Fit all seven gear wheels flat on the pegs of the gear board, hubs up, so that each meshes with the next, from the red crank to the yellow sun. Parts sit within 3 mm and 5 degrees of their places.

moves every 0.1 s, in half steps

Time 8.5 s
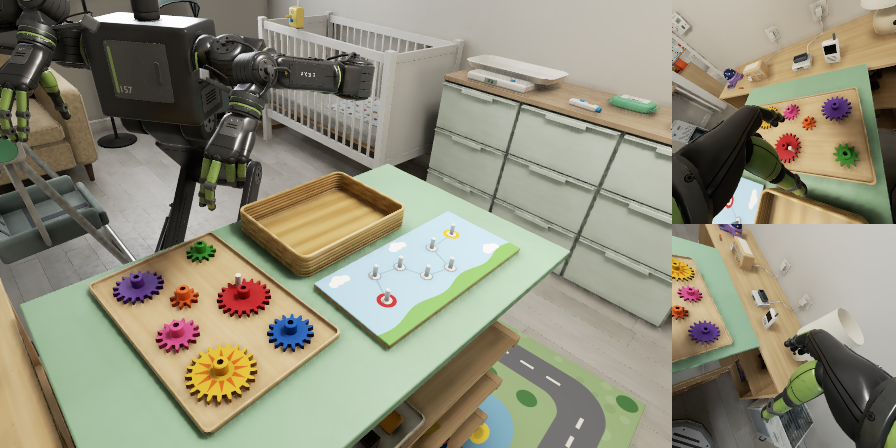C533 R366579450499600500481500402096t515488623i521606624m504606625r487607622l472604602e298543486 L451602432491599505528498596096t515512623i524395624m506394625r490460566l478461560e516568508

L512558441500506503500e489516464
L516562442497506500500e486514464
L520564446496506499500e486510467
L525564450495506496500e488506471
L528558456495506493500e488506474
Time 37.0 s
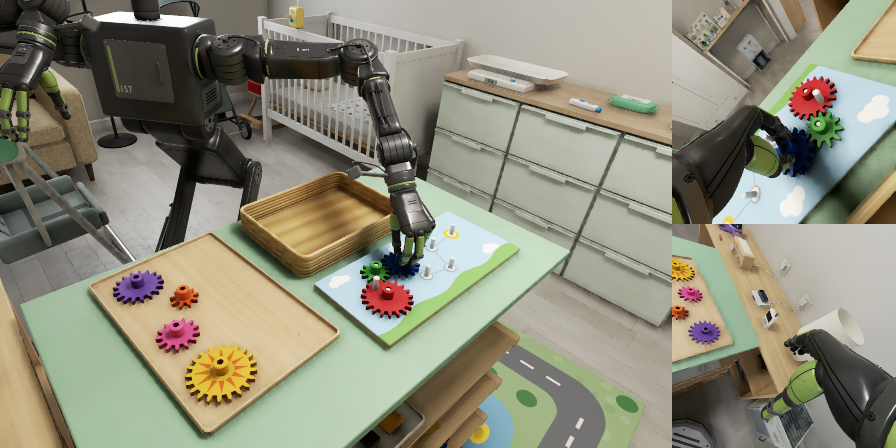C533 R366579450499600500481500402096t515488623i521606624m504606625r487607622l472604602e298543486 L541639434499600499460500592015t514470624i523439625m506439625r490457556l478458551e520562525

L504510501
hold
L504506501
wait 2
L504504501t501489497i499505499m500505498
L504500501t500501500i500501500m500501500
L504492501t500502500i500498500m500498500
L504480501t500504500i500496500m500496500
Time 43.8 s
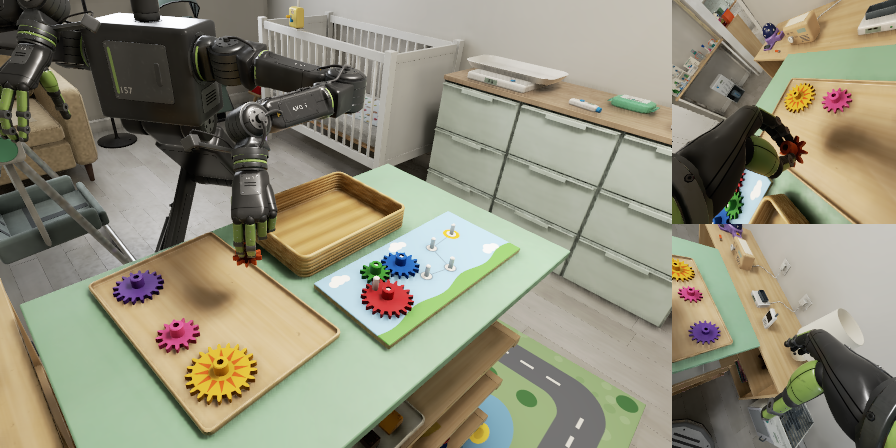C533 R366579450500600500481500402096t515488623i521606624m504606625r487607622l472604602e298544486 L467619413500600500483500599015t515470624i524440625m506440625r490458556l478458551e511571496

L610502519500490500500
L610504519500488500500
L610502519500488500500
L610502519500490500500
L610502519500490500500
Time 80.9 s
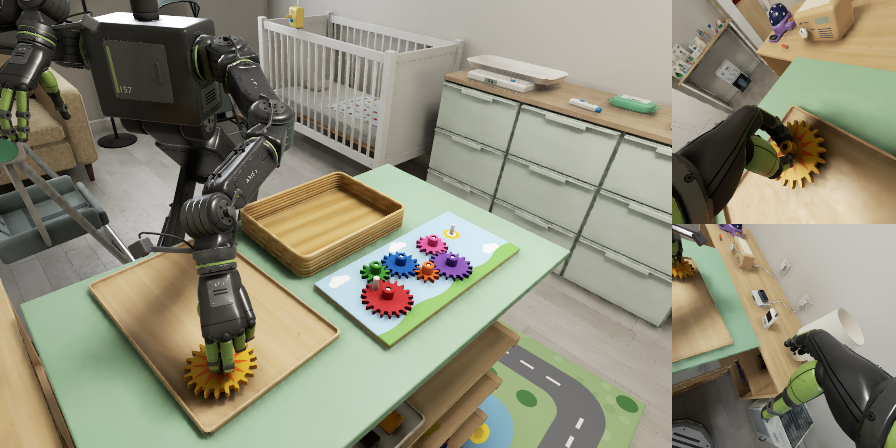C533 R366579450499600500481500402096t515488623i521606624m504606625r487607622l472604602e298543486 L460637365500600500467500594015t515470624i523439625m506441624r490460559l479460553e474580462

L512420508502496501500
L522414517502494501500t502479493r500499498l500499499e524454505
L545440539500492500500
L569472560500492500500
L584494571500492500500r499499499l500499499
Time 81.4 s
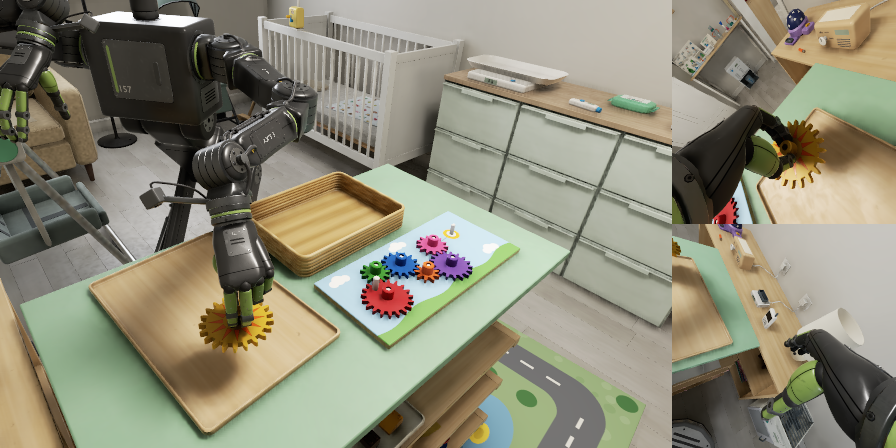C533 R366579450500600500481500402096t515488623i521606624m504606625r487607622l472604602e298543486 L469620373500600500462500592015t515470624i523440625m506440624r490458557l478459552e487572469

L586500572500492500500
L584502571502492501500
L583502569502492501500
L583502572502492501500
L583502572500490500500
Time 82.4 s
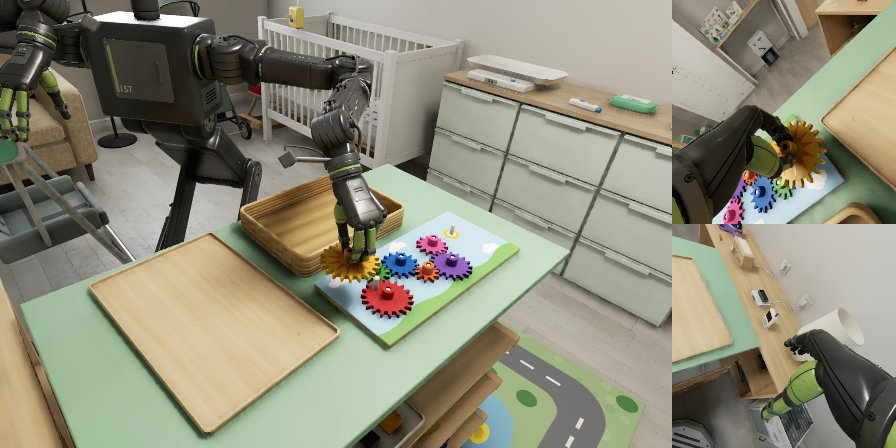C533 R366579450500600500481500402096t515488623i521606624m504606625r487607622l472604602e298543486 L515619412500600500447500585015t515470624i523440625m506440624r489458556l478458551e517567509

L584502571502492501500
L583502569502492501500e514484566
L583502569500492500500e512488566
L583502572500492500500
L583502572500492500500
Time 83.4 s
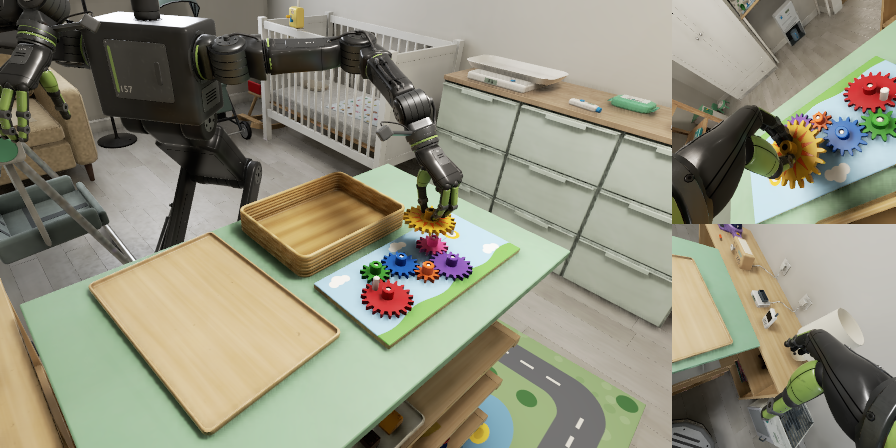C533 R366579450500600500481500402096t515488623i521606624m504606625r487607622l472604602e298543486 L559619451499600500434499575015t515470624i523440625m506440624r489458556l478458551e520559540

L584506571500492500500
L574518564500492500500
L562530554500492500500
L542540534
L524544515500496500500
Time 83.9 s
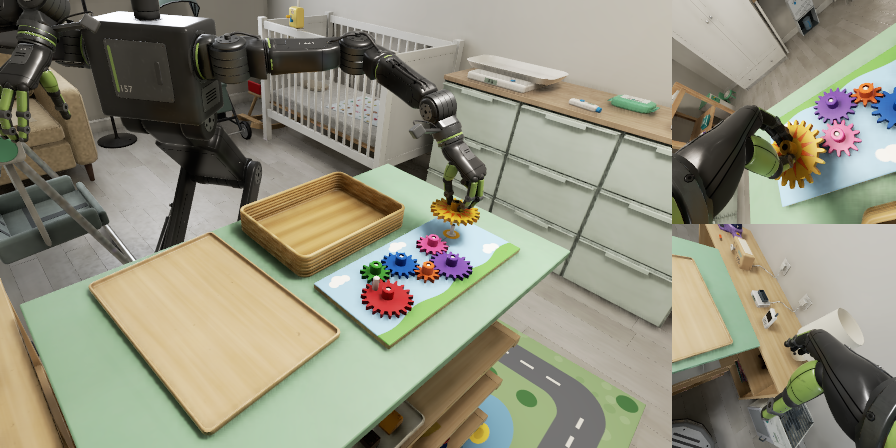C533 R366579450499600500481500402096t515488623i521606624m504606625r487607622l472604602e298543486 L577625467499600500429500570015t514470624i523440625m506440624r489458556l478458551e519561544

L510534504
L504520501
L504510501i499510497r500499500
hold
hold
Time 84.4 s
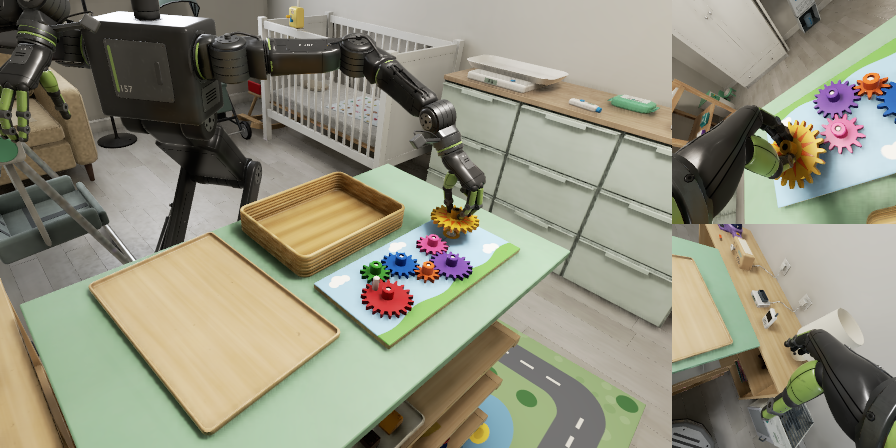C533 R366579450499600500481500402096t515488623i521606624m504606625r487607622l472604602e298543486 L578629467500600500428499569015t515470624i524440625m506440625r490457556l478458551e520562543

hold
hold
hold
L506506500
hold
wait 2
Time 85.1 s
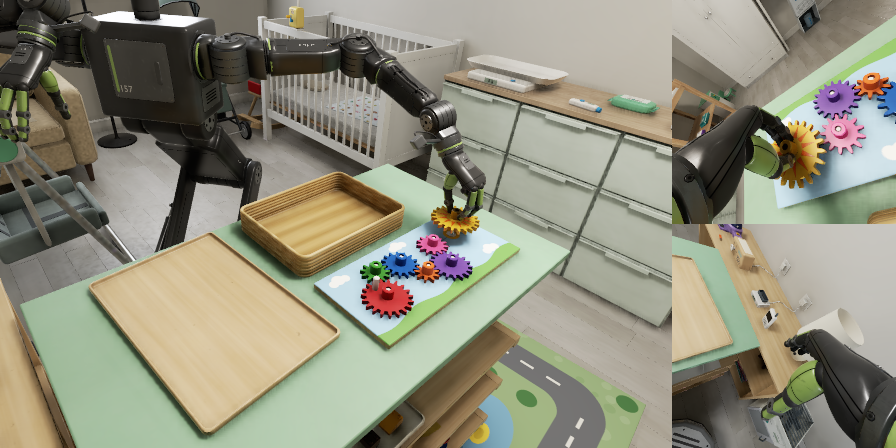C533 R366579450499600500481500402096t515488623i521606624m504606625r487607622l472604602e298543486 L578630467500600500428499569015t515470624i525440625m506440625r490457556l478458551e520562543

L504506501498498499500
L503510503498496499500
L502512504497496500500
L505512504498496499500
L506514502
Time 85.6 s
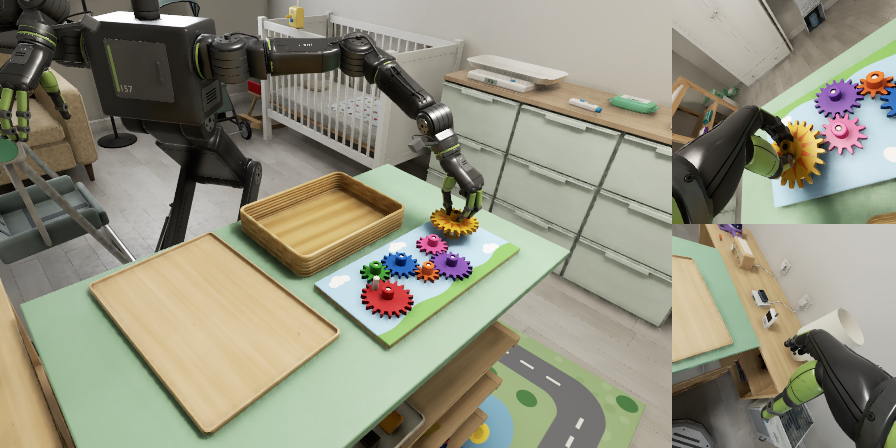C533 R366579450499600500481500402096t515488623i521606624m504606625r487607622l472604602e298543486 L578631468501600499426502567015t515470624i525440625m506440625r490457556l478458551e519561543

L504514501
L504514501
L504514501
L506514500
L506514500
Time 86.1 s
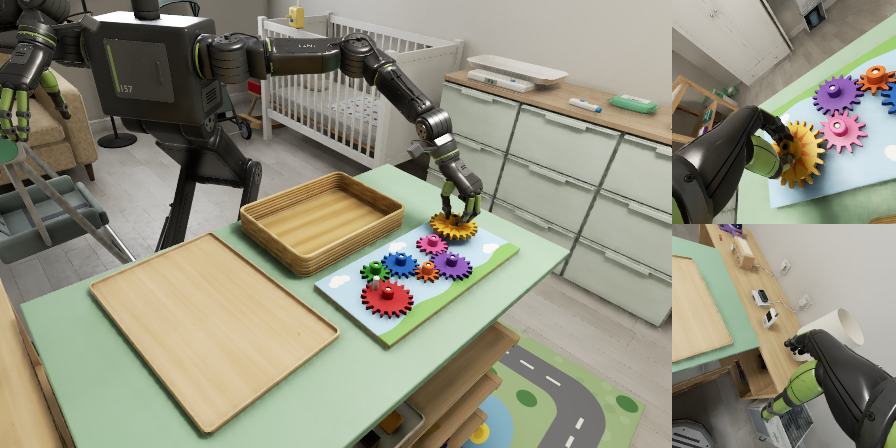C533 R366579450499600500481500402096t515488623i521606624m504606625r487607622l472604602e298543486 L578634468501600499426502567015t515470624i525440625m506440625r490457556l478458551e520562542

L503514500t504479493i497511496
L504514501
L504514501
L504514501
L504514501
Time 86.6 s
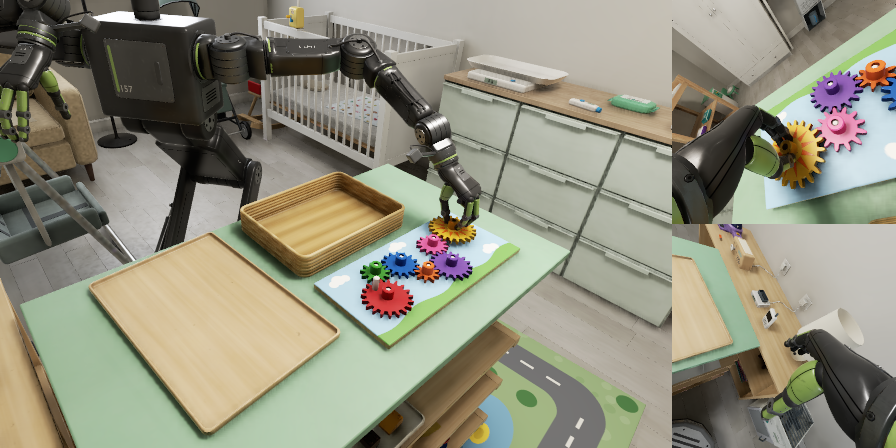C533 R366579450499600500481500402096t515488623i521606624m504606625r487607622l472604602e298543486 L577637468501600499426502567015t515470624i524439625m506440624r490457556l478458551e520562541

L506514500
L506514500
L504514501
L504512501
hold
hold
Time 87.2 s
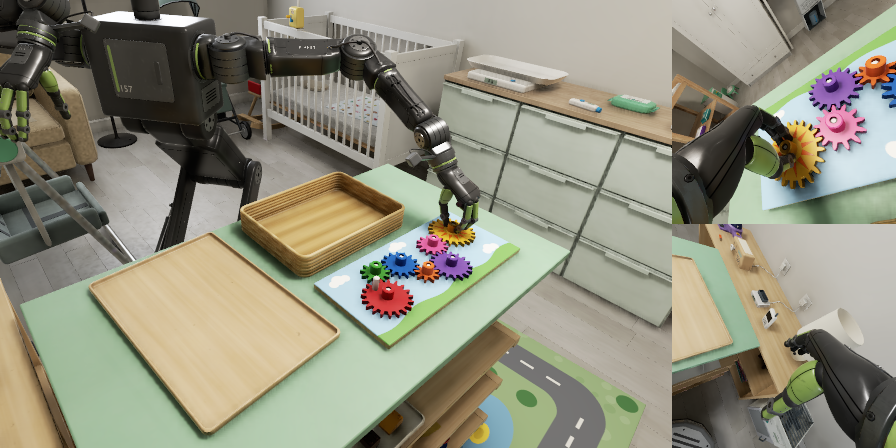C533 R366579450500600500481500402096t515488623i521606624m504606625r487607622l472604602e298543486 L577639468501600499426502567015t515470624i524439625m506440624r490457556l478458551e520563540

L506506500t501484495i499508497m500507497
L506502500t500495499i500503499m500502499
L504496501t500501500i500499500m500499500
L504486501t500503500i499497500m500497500
L504468501t501505500i499495500m500495500
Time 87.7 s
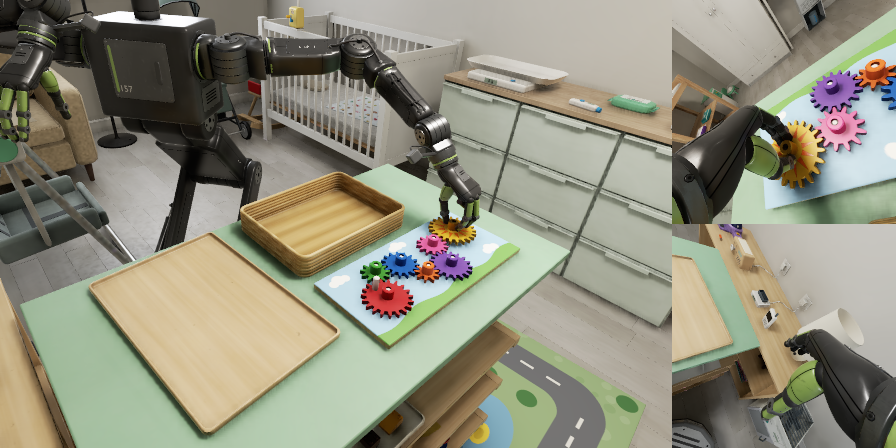C533 R366579450499600500481500402096t515488623i521606624m504606625r487607622l472604602e298543486 L577636468501600499426502567021t515473624i524437625m506438625r490457556l478458551e520562541

L503452503t501517500i501481500m500481500r500502503l501502502
L498436506t500518500i500480500m500479500r501503504l500501503e493488542
L489428509t500513500m500484500r500502506l501502506e490484547
L476428516l500501503e488472550
L464436519t500501500i500499500r500500503e484470555
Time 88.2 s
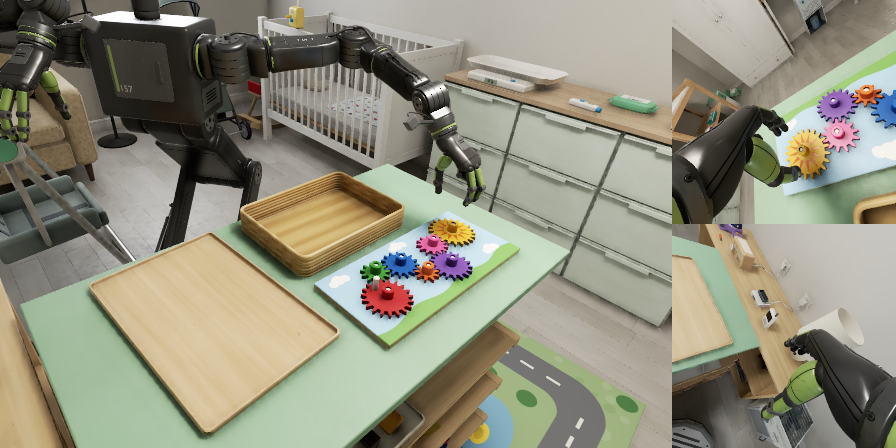C533 R366579450499600500481500402096t515488623i521606624m504606625r487607622l472604602e298543486 L573618470501600499426502567059t515490624i523416625m506417625r490460562l478460556e518558550

L460444521r500500502l500500502
L463454518r500500502
L471470515r500500502
L484482510r500500502l501500502
L493492505r500500502
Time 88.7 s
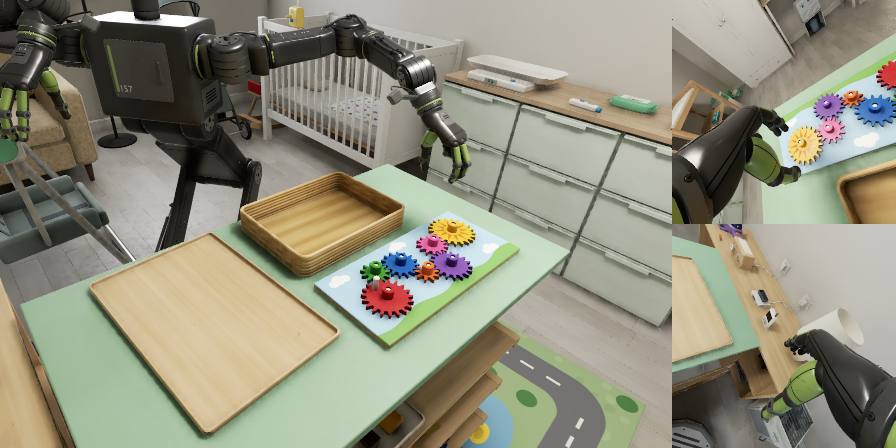C533 R366579450499600500481500402096t515488623i521606624m504606625r487607622l472604602e298543486 L564607474501600499426502567059t515490624i524417625m506416625r490460565l479460559e515554559

hold
hold
hold
hold
hold
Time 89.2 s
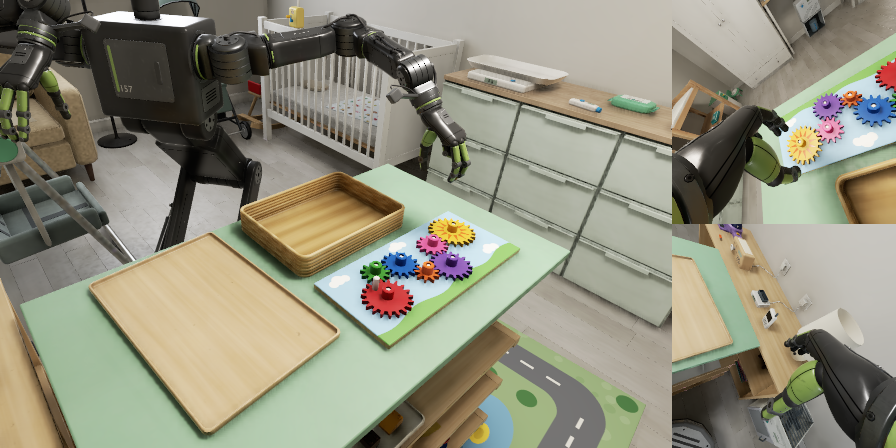C533 R366579450499600500481500402096t515488623i521606624m504606625r487607622l472604602e298543486 L564607474501600499426501567059t515490624i524417625m506416625r490460566l479460559e515554559

hold
hold
hold
hold
hold
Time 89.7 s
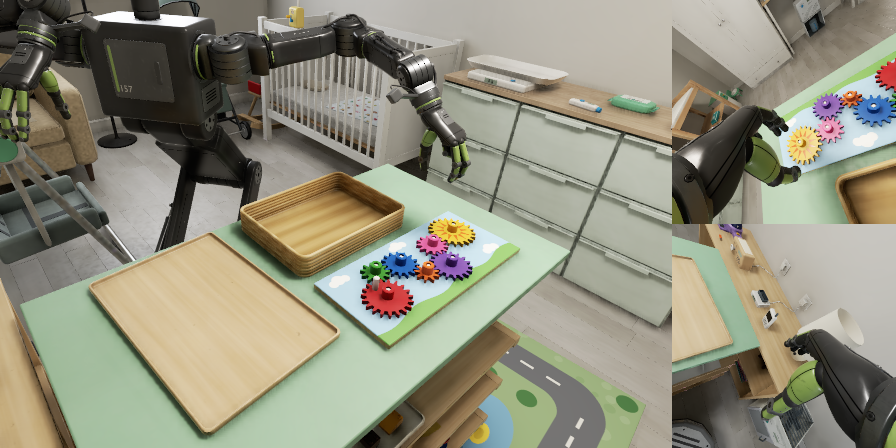C533 R366579450499600500481500402096t515488623i521606624m504606625r487607622l472604602e298543486 L564607474501600499426501567059t515490624i524417625m506416625r490460566l479460559e515554559

done
